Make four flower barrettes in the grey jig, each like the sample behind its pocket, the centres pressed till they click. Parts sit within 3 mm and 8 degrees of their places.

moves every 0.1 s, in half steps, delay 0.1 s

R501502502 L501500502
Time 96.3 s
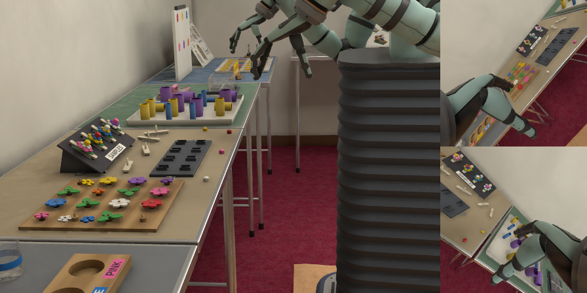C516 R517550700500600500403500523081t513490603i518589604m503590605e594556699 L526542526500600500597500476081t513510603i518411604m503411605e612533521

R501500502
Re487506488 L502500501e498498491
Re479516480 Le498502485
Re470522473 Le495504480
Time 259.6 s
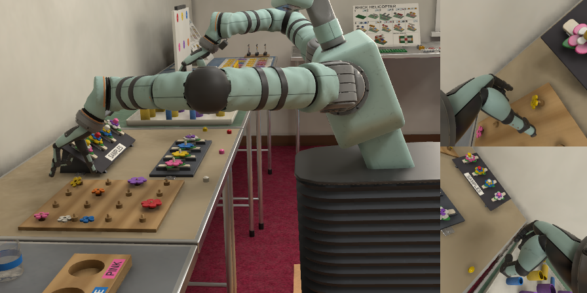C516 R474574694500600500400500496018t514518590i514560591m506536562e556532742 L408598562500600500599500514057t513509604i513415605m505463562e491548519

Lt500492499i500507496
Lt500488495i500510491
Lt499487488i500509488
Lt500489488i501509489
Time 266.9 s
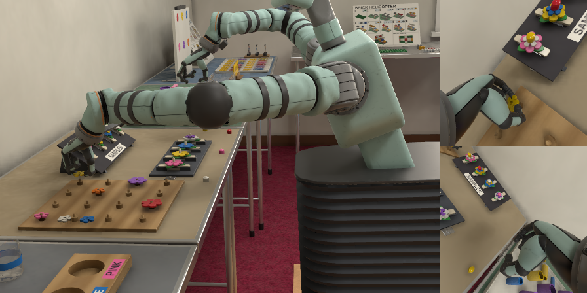C516 R474574694500600500400500496018t514518590i514560591m506536562e556532742 L410605570501600502594499465009t515476591i515447592m505462552e491555517

hold
hold
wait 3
L501502498
hold
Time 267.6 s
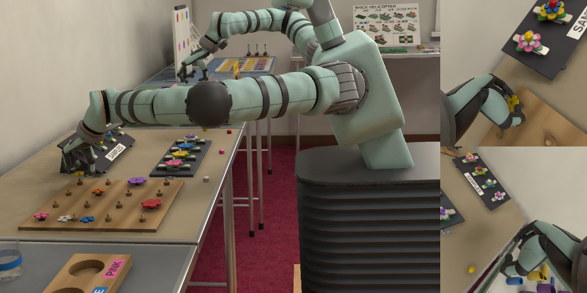C516 R474574694500600500400500496018t514518590i514560591m506536562e556532742 L410605570500600500594500465009t515476591i515447592m505462552e491554518

hold
hold
L504504501
L504510501
L504512501
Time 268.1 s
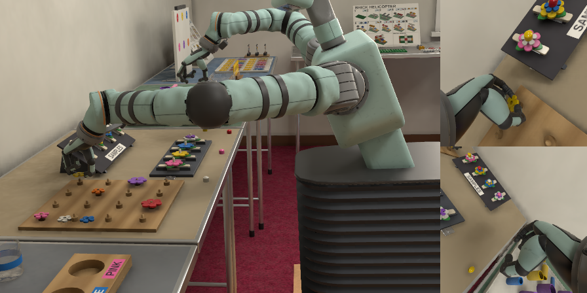C516 R474574694500600500400500496018t514518590i514560591m506536562e556532742 L410606570500600500594500465009t515476591i515447592m505462552e491555518

L502512501t500496498i501505498
L502512499t500499499i500502499
L502510499t500501500i500499500
Lt500502500i500499500
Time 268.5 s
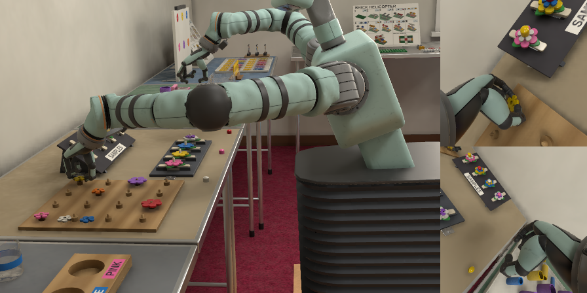C516 R474574694500600500400500496018t514518590i514560591m506536562e556532742 L410608570500600500594500465010t515476591i515447592m505462552e491556518

Lt500502500i500499500
Lt500503500i500498499
Lt499504500i499496499
Li499495500m500500501
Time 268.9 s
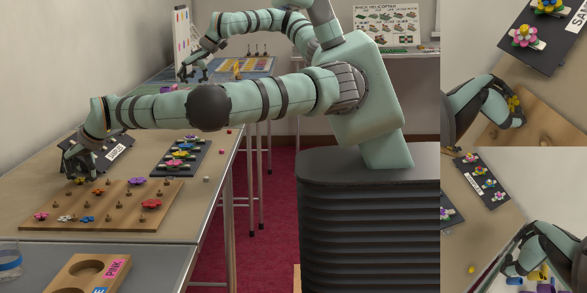C516 R474574694500600500400500496018t514518590i514560591m506536562e556532742 L410609570500600500594500465014t515480591i514444592m505462552e491556518

Lt499500500i500497500m500501505
Lt500499500i500499500
Lm500500505
Lm500500505
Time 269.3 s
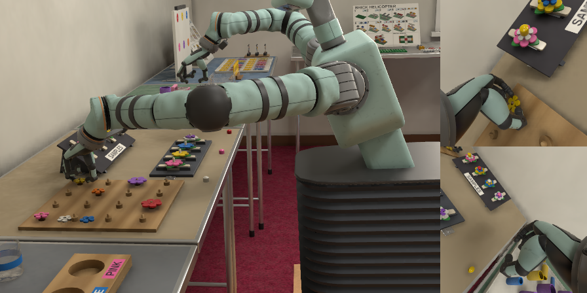C516 R474574694500600500400500496018t514518590i514560591m506536562e556532742 L410609570500600500594500465017t514481591i514441592m505463557e491556518

L504502499499500502500m500500504
Lt500497500i500503500m500501503
L502502499t501495500i501505500m500500502
L500502500i501505500m500500501
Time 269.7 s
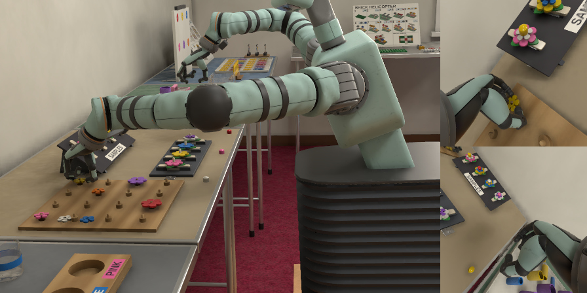C516 R474574694500600500400500496018t514518590i514560591m506536562e556532742 L410609570500600500594500465014t514479591i514442592m505464562e491556518

Li500505500
Lt500502499i500501499
Lt499500499i500502499m500500499
Lt500497498i501504498m500500497
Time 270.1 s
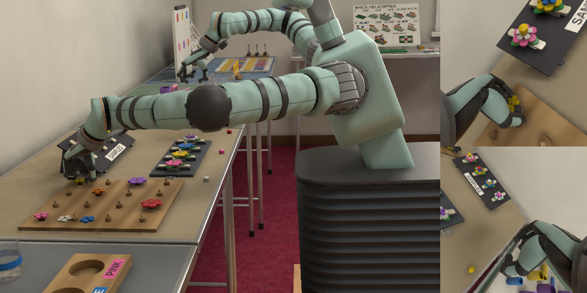C516 R474574694500600500400500496018t514518590i514560591m506536562e556532742 L410609570500600500594500465011t515478591i515446592m505463562e491556518

Lt500495498i501505498
L502498499m500500497
L502490499t501494499i501506498m500500497
L504480501
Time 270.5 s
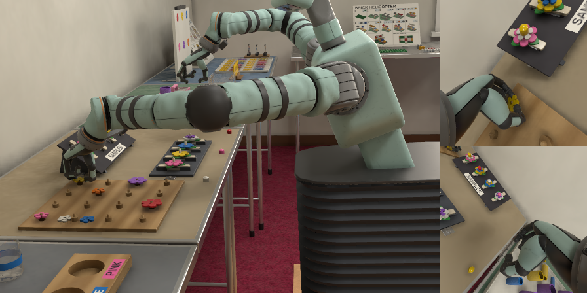C516 R474574694500600500400500496018t514518590i514560591m506536562e556532742 L410609570500600500594500465009t514476590i515447591m505463559e491556518

L514466510m500500497
L527458524t500494498i501506498
L541458540500498500500
L556464553501496498500m500500498
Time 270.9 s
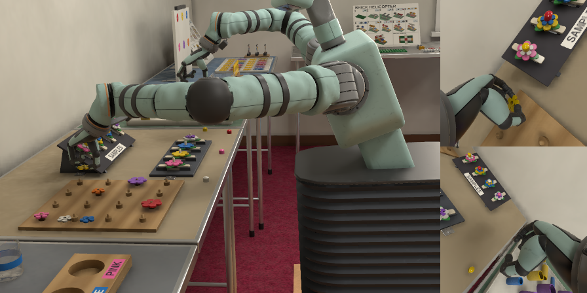C516 R474574694500600500400500496018t514518590i514560591m506536562e556532742 L414601574499600500594501466009t515476590i515447592m505463555e492553517

L565472564501496498500
L572480570500496500500e493472517
L573486572500496500500m500499499
L575490573501496498500
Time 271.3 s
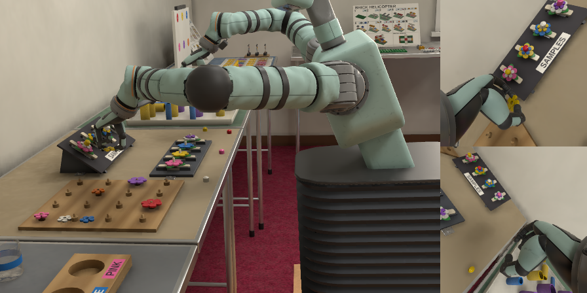C516 R474574694500600500400500496018t514518590i514560591m506536562e556532742 L428595589499600500595501469009t514476590i515447592m505463554e492547518

L575496573
L573500572501498498500
L573502572500496500500
L575502573500496500500
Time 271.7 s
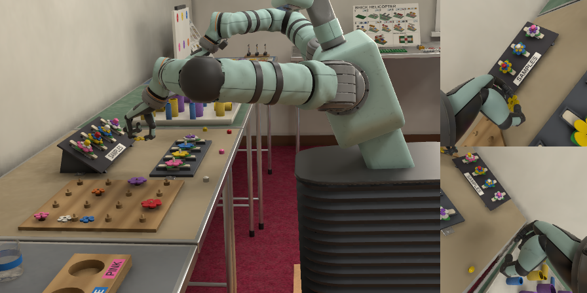C516 R474574694500600500400500496018t514518590i514560591m506536562e556532742 L444594605499600500596501471009t514476590i515447592m505462553e489543525

L573506572499496498500
L571510572501496498500
L569516567500496500500
L561518556
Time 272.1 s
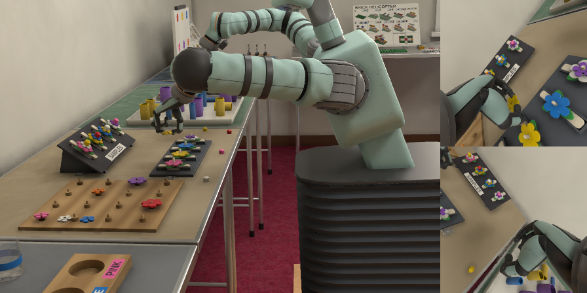C516 R474574694500600500400500496018t514518590i514560591m506536562e556532742 L460595622499600500597500475009t514476590i515447592m505462553e484541539

L546522542501498498500
L532522528
L515514513
L506506502
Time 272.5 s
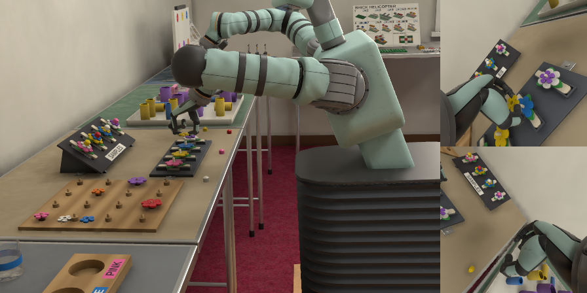C516 R474574694500600500400500496018t514518590i514560591m506536562e556532742 L469599630500600500597500476009t514476590i515447592m505462553e482541551

hold
hold
hold
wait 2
L499502496
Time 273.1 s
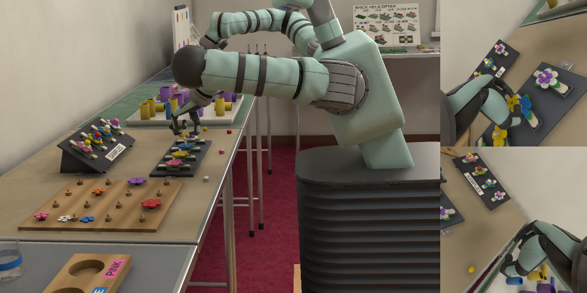C516 R474574694500600500400500496018t514518590i514560591m506536562e556532742 L469600630500600500597500476009t514476590i515447592m505462553e482541552

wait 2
L502500499
hold
L502506499501498502500
L502514499503494505500
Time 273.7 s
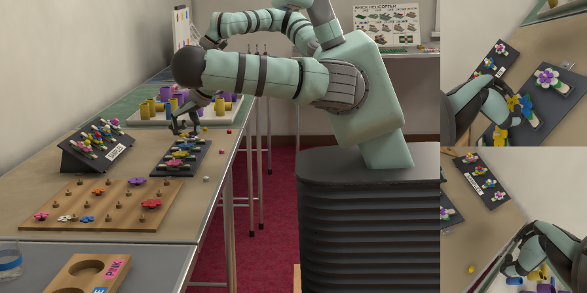C516 R474574694500600500400500496018t514518590i514560591m506536562e556532742 L469600630500600500597500476009t514476590i515447592m505462553e482541552

L502518499503494505500
L502518499
L502516499t501497499i500503499
L502512499t500501500i500501500
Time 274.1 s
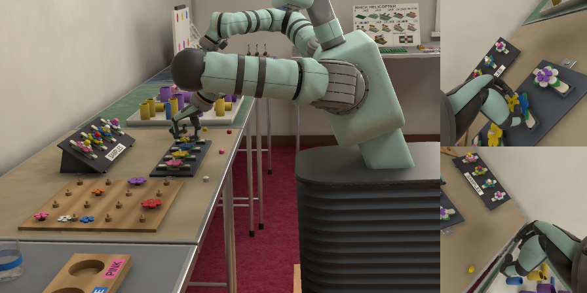C516 R474574694500600500400500496018t514518590i514560591m506536562e556532742 L469603630497600501598503479009t514476590i515447592m505462553e482543553

L501508498i500499500
L501506498t499502500i500499500
L502506499t499502500i500498500
Lt500503500i500497499
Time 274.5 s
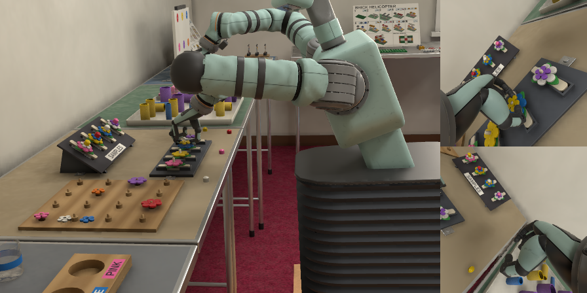C516 R474574694500600500400500496018t514518590i514560591m506536562e556532742 L469605630498600501598503479011t514478591i515445592m505462553e482544553

Lt500504500i500496499
Lt500503500
Lt500500499m500501503
Lt500499500i499499500m500500505
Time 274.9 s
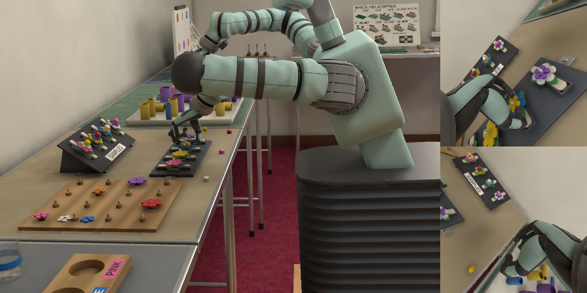C516 R474574694500600500400500496018t514518590i514560591m506536562e556532742 L469605630498600501598503479017t514482591i515442591m505462553e481545553

L502498499m500500505
L502490499m500500505
L501484498m500501504
L501480498m500501503
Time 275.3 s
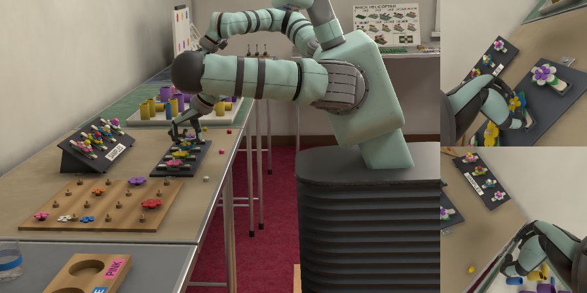C516 R474574694500600500400500496018t514518590i514560591m506536562e556532742 L469604630498600501598503479017t514481591i514441591m505463559e482544553

L499480489500498500500t500503500i500497500m500500502
L492482475500496500500
L486486453500492500500
L479494428500486500500
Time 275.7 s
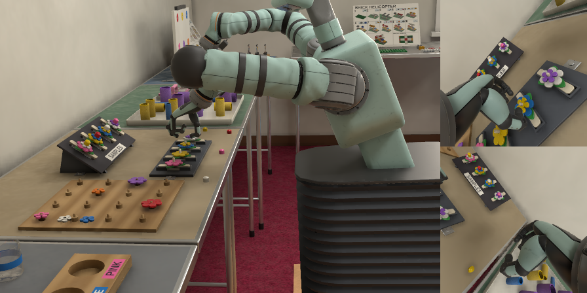C516 R474574694500600500400500496018t514518590i514560591m506536562e556532742 L468600628498600501598503481019t514483591i514439591m505463562e482541550

L469498408500482500500
L464500397501480498500
L462502390499480498500e531494411
L463502388498478499500e537490419
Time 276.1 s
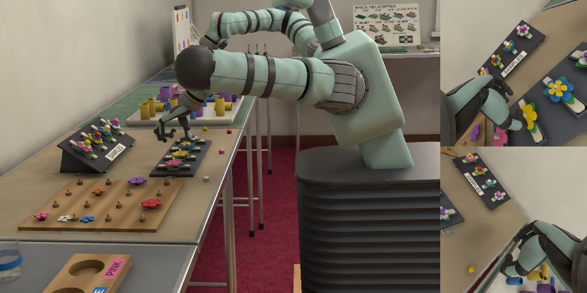C516 R474574694500600500400500496018t514518590i514560591m506536562e556532742 L461598609498600502600502493021t514484591i514438591m505463562e486540533

L463500388498478499500e541496420
L461500385498478499500e543504427
L461504387498478499500e546502432
L461500387500478500500
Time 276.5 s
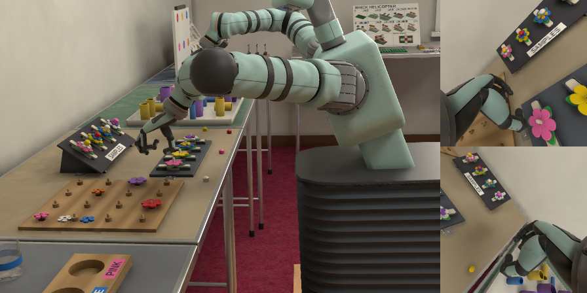C516 R474574694500600500400500496018t514518590i514560591m506536562e556533742 L453599584499600501600501510021t514484591i514438591m505463562e495539515

L465502388500478500500
L463502388498478501500
L461502387498480499500
L462502390498480499500
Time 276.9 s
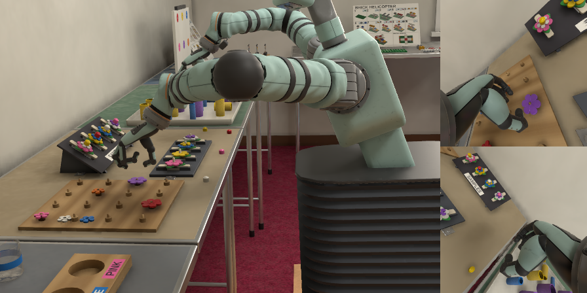C516 R474574694500600500400500496018t514518590i514560591m506536562e556532742 L444599559499600501596501526021t514484591i514438591m505463562e506539502

L462500390499478502500
L463502388500478500500
L466506393498480499500
L467510402498480501500
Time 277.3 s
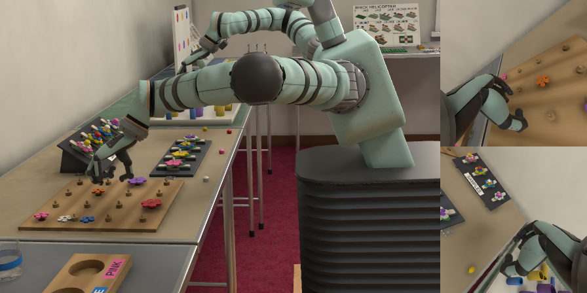C516 R474574694500600500400500496018t514518590i514560591m506536562e556532742 L435599534500600501591500542021t514484591i514438591m505463562e514540496

L473512420499484502500
L481512443499490502500
L489510466498492501500
L497504487
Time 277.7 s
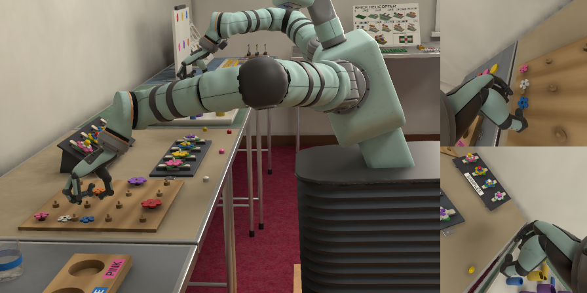C516 R473574694500600500400500496018t514518590i514560591m506536562e556532742 L428601515500600501585500552021t514484591i514438591m505463562e515541495

hold
L501502502500500500500
hold
hold
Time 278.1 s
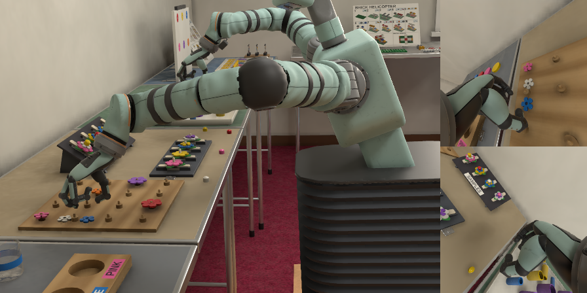C516 R474574694500600500400500496018t514518590i514560591m506536562e556532742 L428602514500600500584500554021t514484591i514438591m505463562e515542495

hold
L504500501
L503500503
hold
hold
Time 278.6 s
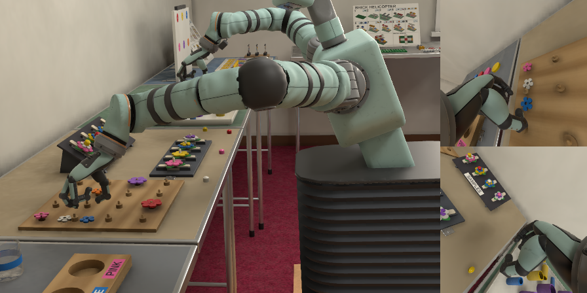C516 R474574694500600500400500496018t514518590i514560591m506536562e556532742 L428602514500600500584500554021t514484591i514438591m505463562e515542495

hold
L502518501e490500506
L501536498e486506506
L501538498e483510508
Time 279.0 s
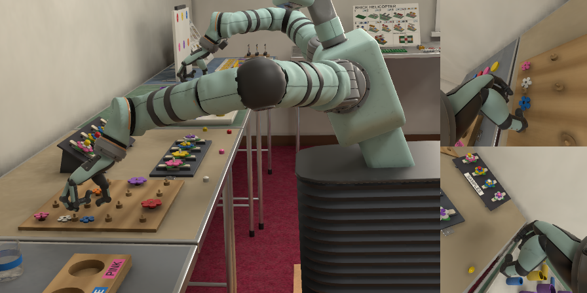C516 R474573694500600500400500496018t514518590i514560591m506536562e556531742 L428604514500600500584500554021t514484591i514438591m505463562e514542495

L500534500t500497500i500503500
L500518500t500495500i500505500
L501506498
Li501505500
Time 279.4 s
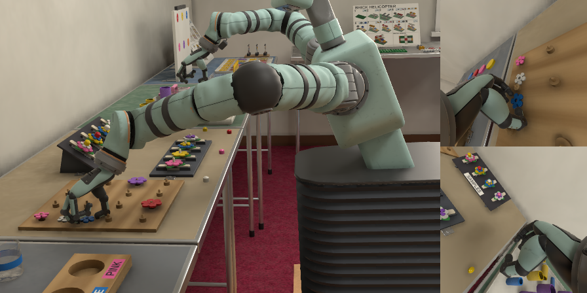C516 R473573694500600500400500496018t514518590i514560591m506536562e556532742 L427610514500600500584500554016t514481591i514441591m505463562e513544496

Lt501498500i501505500
Lt501498500
Lt500498500i500504501
Lt500499500i500501500
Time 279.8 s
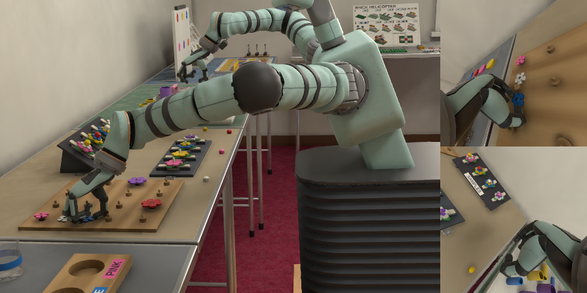C516 R474574694500600500400500496018t514518590i514560591m506536562e556532742 L427610513500600500584500554011t514478591i515446591m505463562e512544496

Lt500499499i500502499
Lt500497498i500504498m500500497
Lt501495498i501505498
hold
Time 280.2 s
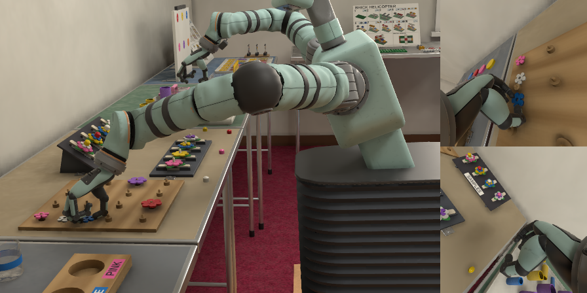C516 R474574694500600500400500496018t514518590i514560591m506536562e556532742 L427610513500600500584500554010t514477590i515446591m505463561e512544496

Lt500494498i501507498m500500497
hold
Lm500500497
L502494501
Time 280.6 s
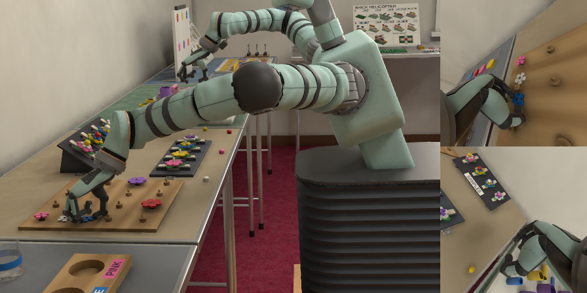C516 R474574694500600500400500496018t514518590i514560591m506536562e556532742 L427610513500600500584500554010t514477591i515447592m505463557e512544496

L502484501i501507497m500500498
L502476499
L511472499m500500498
L545482494
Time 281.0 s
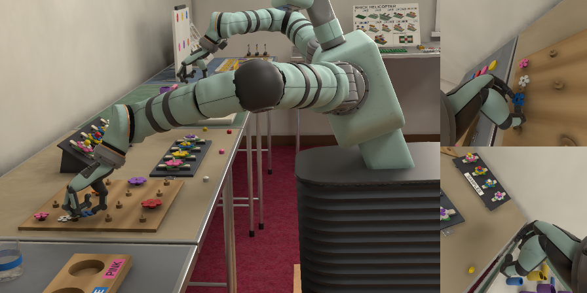C516 R473574694500600500400500496018t514518590i514560591m506536562e556532742 L427606513500600500584500554010t514477591i515447592m505463555e513543496

L578494489
L559500489m500499498
hold
hold
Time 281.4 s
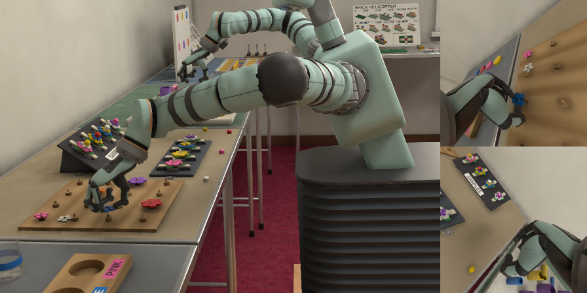C516 R474573694500600500400500496018t514518590i514560591m506536562e556532742 L439604511499600500584501554010t514477591i515447592m505462553e523540491

hold
L504500501
hold
hold
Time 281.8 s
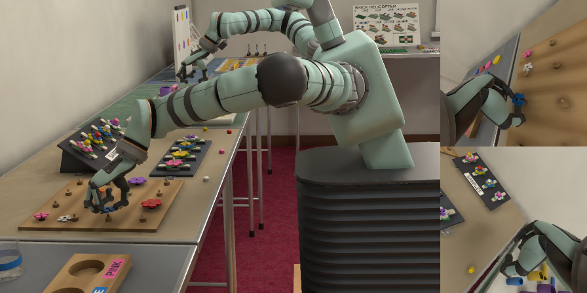C516 R473574694500600500400500496018t514518590i514560591m506536562e556532742 L438604512500600500584500554010t514477591i515447592m505462552e523540491

L500504500
L500510500
L502512501
L502510501t500497499i501504499
